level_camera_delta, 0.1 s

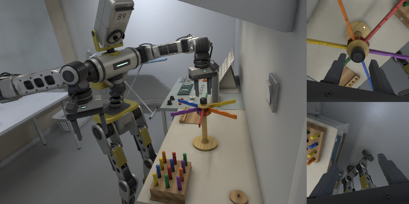R -251 329 557, 0 100 -1, -97 0 -25, 74. L 180 345 824, 0 100 -1, -99 0 -14, 45. Base. Camera 628, -5 40 91, 99 13 0

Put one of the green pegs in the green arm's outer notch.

R500500500 L500500500 B500500502
